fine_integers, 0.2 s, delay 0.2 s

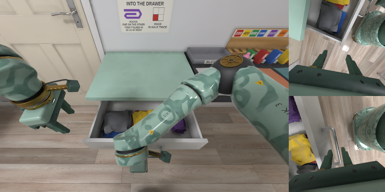R 339 3 709, 13 -14 -98, -99 -1 -13, 28. L 408 255 865, 7 -1 -100, -98 -17 -7, 59. Base. Head 0 49. Camera 229 0 1191, 66 0 -75, 0 -100 0
33877,338,70948,22068,-22053,2917,2818,40786,25509,86485,-23725,20010,-958,5946,0,0,0,-14,8503

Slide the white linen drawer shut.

34123,-50,68257,22067,-22059,2925,2818,40785,25499,86488,-23724,20012,-955,5946,-5,-2,1,-13,8494
